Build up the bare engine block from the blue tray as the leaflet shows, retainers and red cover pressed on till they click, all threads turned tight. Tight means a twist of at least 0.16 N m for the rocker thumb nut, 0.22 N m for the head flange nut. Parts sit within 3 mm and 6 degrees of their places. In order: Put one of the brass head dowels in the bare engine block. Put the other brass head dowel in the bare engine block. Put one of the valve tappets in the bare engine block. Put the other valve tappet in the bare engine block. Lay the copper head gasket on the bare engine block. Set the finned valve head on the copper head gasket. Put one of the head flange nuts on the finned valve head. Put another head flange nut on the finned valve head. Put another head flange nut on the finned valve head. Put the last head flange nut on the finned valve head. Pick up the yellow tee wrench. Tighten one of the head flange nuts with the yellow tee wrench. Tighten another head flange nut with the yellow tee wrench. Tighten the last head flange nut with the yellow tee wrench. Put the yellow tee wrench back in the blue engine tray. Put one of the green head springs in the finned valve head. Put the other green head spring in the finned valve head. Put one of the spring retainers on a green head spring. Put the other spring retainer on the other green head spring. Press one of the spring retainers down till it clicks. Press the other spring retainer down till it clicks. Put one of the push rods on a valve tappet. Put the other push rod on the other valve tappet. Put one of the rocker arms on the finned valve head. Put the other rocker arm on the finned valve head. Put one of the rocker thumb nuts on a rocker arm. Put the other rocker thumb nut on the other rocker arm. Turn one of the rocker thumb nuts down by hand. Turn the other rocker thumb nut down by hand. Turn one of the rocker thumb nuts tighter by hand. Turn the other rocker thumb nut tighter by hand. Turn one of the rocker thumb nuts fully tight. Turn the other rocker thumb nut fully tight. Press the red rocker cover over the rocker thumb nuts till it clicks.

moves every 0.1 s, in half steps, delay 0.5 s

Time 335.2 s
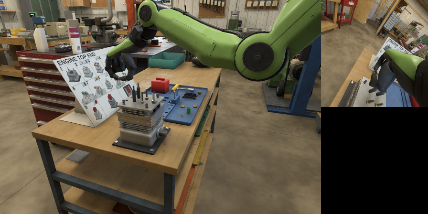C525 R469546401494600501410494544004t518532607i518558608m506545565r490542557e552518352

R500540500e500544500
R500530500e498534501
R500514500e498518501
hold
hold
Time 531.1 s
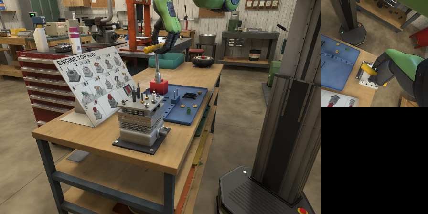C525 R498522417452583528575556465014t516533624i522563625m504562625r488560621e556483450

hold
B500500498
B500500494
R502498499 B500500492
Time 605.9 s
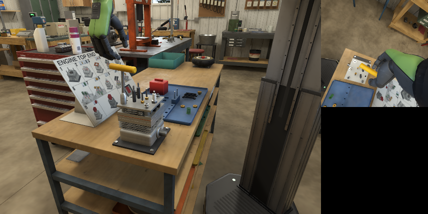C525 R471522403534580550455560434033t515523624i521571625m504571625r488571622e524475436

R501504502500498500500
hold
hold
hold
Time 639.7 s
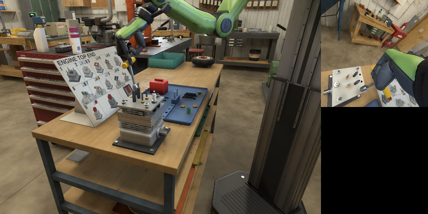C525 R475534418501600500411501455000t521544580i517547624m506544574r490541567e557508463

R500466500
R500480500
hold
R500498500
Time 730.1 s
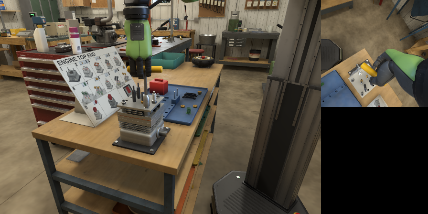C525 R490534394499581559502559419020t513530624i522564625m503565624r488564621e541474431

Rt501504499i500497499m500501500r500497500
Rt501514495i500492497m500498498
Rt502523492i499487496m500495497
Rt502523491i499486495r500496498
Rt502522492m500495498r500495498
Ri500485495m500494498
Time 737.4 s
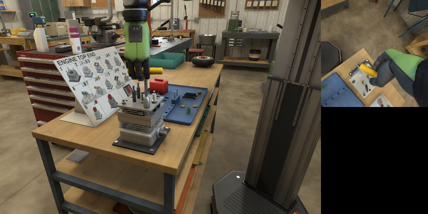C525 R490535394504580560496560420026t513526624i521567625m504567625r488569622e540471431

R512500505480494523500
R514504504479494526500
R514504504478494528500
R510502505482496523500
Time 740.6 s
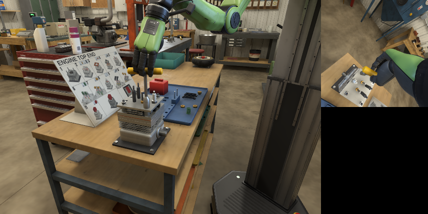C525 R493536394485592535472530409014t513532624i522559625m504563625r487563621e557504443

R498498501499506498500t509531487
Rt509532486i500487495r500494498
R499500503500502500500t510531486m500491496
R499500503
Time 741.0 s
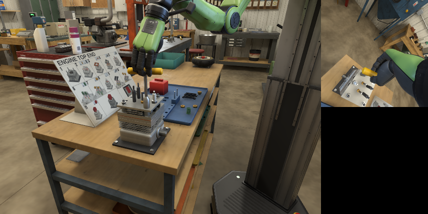C525 R493535393490594533463527411015t512531624i521559624m504563625r488565621e557504444

hold
R496498501497510499500
R496498501495516497500
R496498501493518498500
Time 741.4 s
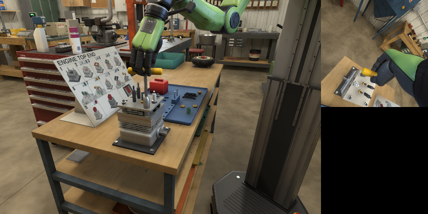C525 R493535393492594532460527412015t512531624i521558624m504563625r488565621e557504444

R496498501493518498500t511532486r500495499
hold
R496498501499506498500
hold
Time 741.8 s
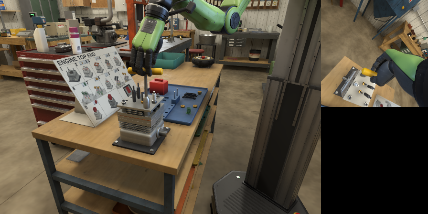C525 R493535393493595531457526413015t512531624i522558624m504563625r488565621e557504444

hold
R496498501494514500500
R496498501489524497500t512531486i498489495
R496498501493520498500
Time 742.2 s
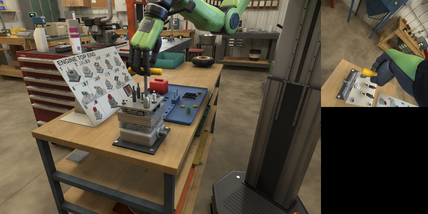C525 R492535393497596528450523416015t512531624i522558624m504563625r488566621e557504444

hold
Rt513533486i499489496
Rt514534485m501490496
hold
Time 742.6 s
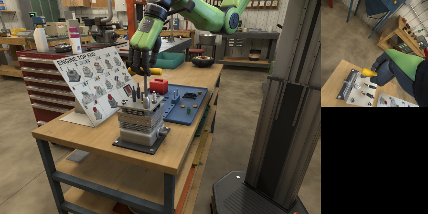C525 R492535393499597526446521419015t512531624i522558624m504563625r488566621e557505445

hold
hold
Rt514532486i500489496
hold
hold
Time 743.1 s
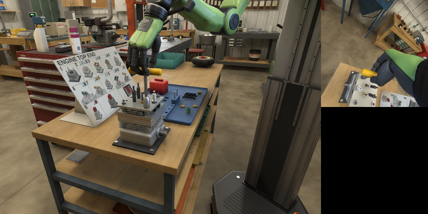C525 R492535393501597524442520421015t512531624i520558624m504563625r488566621e557505445

Rt508517495i500495498m500495498r500497499
Rt499500500i499500500m499500500r500499500
Rt500499500i499502500m500502500r500501500
R499500503500502500500t500498500i500503500m500503500r500503500
Rt501498499i500504500m501504500r500504500
Rt501497499i500504500r500504500
Rm500501500
Rr500499500
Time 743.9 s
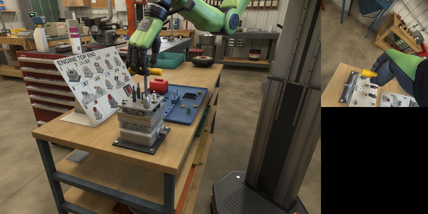C525 R492535392501597524442520421018t511528624i520558624m504564625r488566621e557505445

R500500500503496501500t501500501i500502501r500497500
R503500501507486502500t502501501i501503501m499500500
R504502501509478503500i501503501
R504502501511476503500
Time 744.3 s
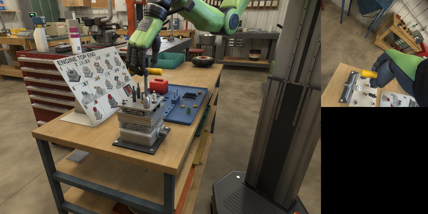C525 R492535393501597524441520422025t512525624i520563624m505568625r488571621e557505445

R503500501511476503500
R503500501509476503500t501500500i500501500
R500502500511480496500
R495502497519486486500
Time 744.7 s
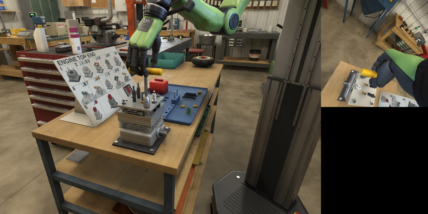C525 R492535393499596527446522418027t514525624i521566625m504567625r488569621e557505445

R489500497524492476500
R489500497525494473500
R491500497522494476500
R493500498517496482500
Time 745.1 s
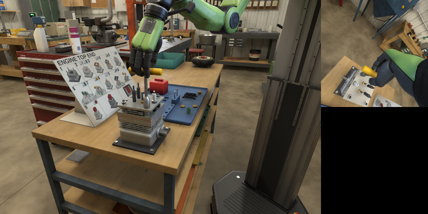C525 R492535394492594533461528412027t515525624i521567625m504567625r488568621e557504444

R494502500514498485500
R496502499512498486500
R498500501508498491500
R502500499503498497500
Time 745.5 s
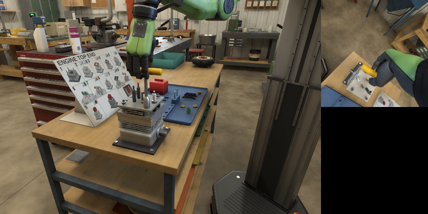C525 R491536394505587549473548416027t515525624i521568625m504567625r488568621e548492438

hold
hold
hold
hold
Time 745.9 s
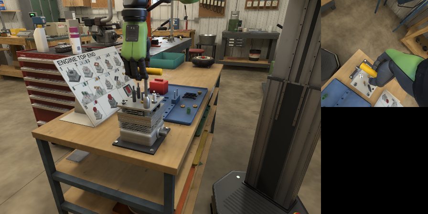C525 R490535394513581557481559421027t515525624i521568625m504567625r488568621e541474432

hold
R499502498
hold
hold
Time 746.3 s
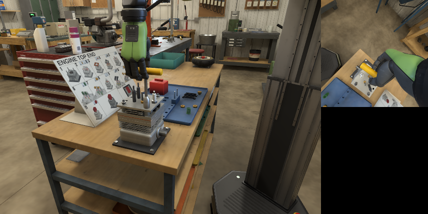C525 R490535394513581558482559422027t515525624i521568625m504567625r488568621e540471432

Rt500503500i500498500m500498500r499498500
R501500502t500505500i500495500m500495500r499496500
Rt500505500i500495500r500496500
Rt500504500i500495500m500495500r500495500
Rt500500499i500499500m500501500r500496500
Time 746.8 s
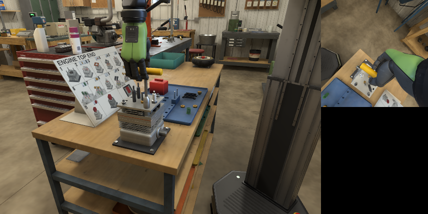C525 R490536394513580558482559422027t515525624i521568625m504567625r488568621e539470431

Rt501509497i500495498m500498499r500495500
Rt502519494i499490497m500496498
Rt502524491i499487495m500493497r501497499
Rt502522492i499487495r501495498
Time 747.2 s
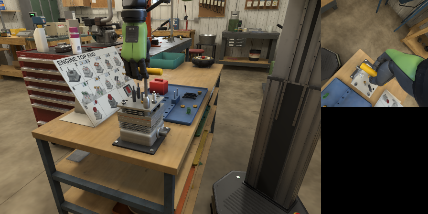C525 R490536394513581558482559421019t515530624i521564625m504563625r487565621e540471432

Rt502522492i500486495m500493498
R500498500r500496499
hold
hold
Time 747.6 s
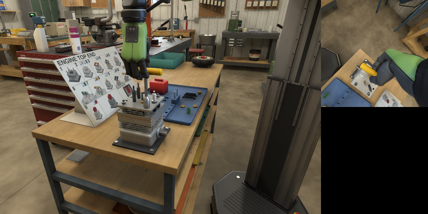C525 R490536394513580558482559422014t515533623i521562625m504562625r488561622e540471432

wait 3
R500496500
hold
Rt501521492r501495498
hold
hold
R504496501499494503500
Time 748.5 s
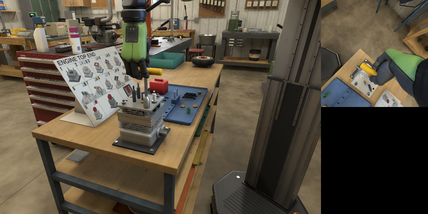C525 R490536394513580558482559422014t516533624i522562625m503562625r487561622e540472432

R508496504497486503500
R503496501500484500500t501520493i499487496r500496498
R497498499503488497500
R497496497501498497500
R502498499500506500500t500519493m501494497r500497499
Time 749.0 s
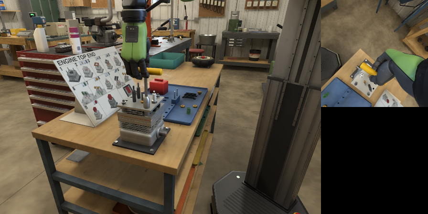C525 R490536394513580558483559421014t516533624i522562625m503562625r488560622e540474432

R503496501500510500500
R500494500500510500500t500518494i499488496r500498499
R497492499
R499492498
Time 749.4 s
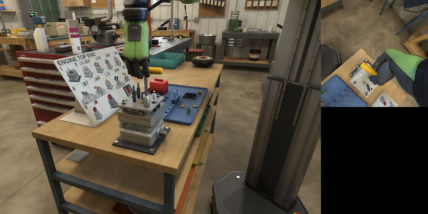C525 R490535395508581559490559420014t516533624i522562625m503561625r488560621e540473432

R500492500
R500492500
hold
hold
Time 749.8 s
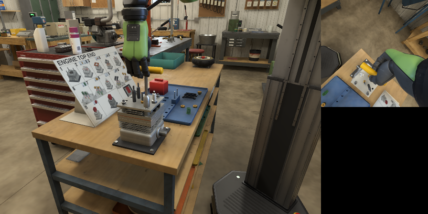C525 R490535395511580558485559421014t516533624i521562625m504561625r487560621e540472432

hold
hold
hold
R502490499
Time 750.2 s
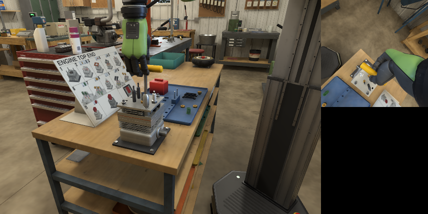C525 R490533394511580558485559421014t516532624i521562625m504561625r487560621e540473432

R500482500500504500500
R500472500500528500500
R496464501502552499500
R496462501502564499500
R496462501501566502500
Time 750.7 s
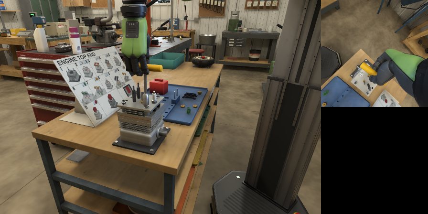C525 R490533394512580558485560421014t516532624i521562625m504561625r487560621e540473432

R496464501501566502500
R497464503502562499500
R498474501500540500500
hold
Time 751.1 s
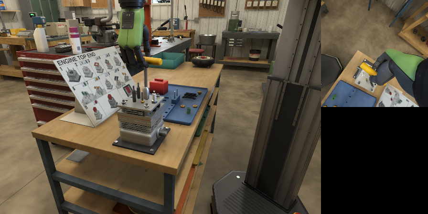C525 R490527394526580554466560428014t516532624i521562625m504561625r487560621e539472432

hold
hold
B500500499
B500500489
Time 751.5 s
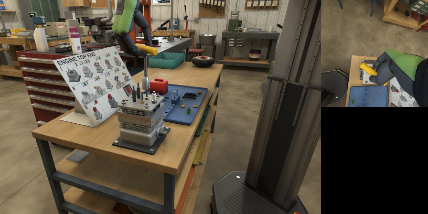C525 R490519394547580538437560451014t516532624i521562625m504561625r487560621e538472434

B500500472
R499498504500500500500 B500500457
Rt499518494 B500500454
B500500465
B499500484
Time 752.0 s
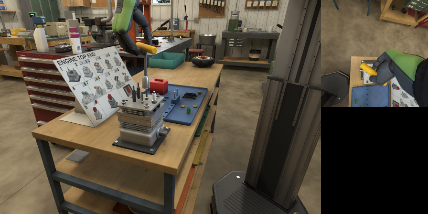C525 R490519394548580536435560453014t516532624i521562625m504561625r487560621e538472434

B492500497
B483500502
R506496500 B480500501
B487500500
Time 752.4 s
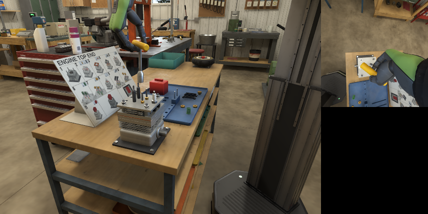C525 R483519413552580530430560461014t515532624i521562625m504561625r487560621e536473448

hold
hold
hold
R496502495
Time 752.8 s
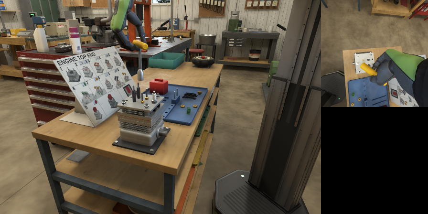C525 R486520416552580530430560462014t515532624i521562625m504561625r487560621e541473451

hold
hold
hold
hold
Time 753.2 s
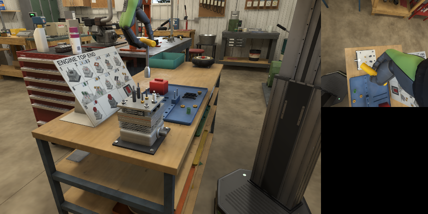C525 R489519419552580529430560461014t515532624i521562625m504561625r487560621e542473452

hold
R501498504
R505496509
R505510509
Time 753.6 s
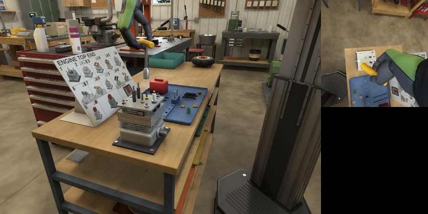C525 R489519418552580530430560461014t515532624i521562625m504561625r487560621e542473452

R501526504
R500538500
R499540498
R501538497
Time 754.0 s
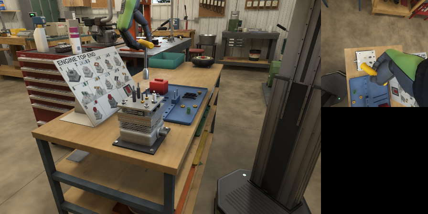C525 R488519418552580530430560462014t515532624i521562625m504561625r487560621e542473452

R502532499
R500518500
hold
hold
